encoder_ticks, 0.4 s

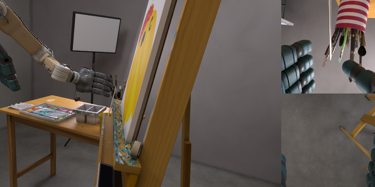R joints 85 -6 32 14 -109 -61, 656 52 437, 0 0 -100, 0 100 0, 156, tips 0 -96 181, 43 93 184, 14 93 184, -14 93 184, -43 93 184. L joints -21 47 112 -25 -98 19, 265 718 282, 1 94 -34, -98 -6 -19, 54, tips 0 41 180, 43 -39 183, 14 -39 183, -14 -39 183, -43 -39 183. Torso joints 688. Camera 1301 -20 566, -68 69 -23, 69 72 9
3011,1975,2407,2211,808,1357,156,0,-96,181,43,93,184,14,93,184,-14,93,184,-43,93,184,1814,2587,3325,1766,938,2268,54,0,41,180,43,-39,183,14,-39,183,-14,-39,183,-43,-39,183,688

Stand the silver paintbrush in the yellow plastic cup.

3013,1974,2405,2212,810,1357,156,0,-96,181,43,93,184,14,93,184,-14,93,184,-43,93,184,1827,2513,3402,1687,875,2192,56,0,42,180,43,-39,183,14,-39,183,-14,-39,183,-43,-39,183,688
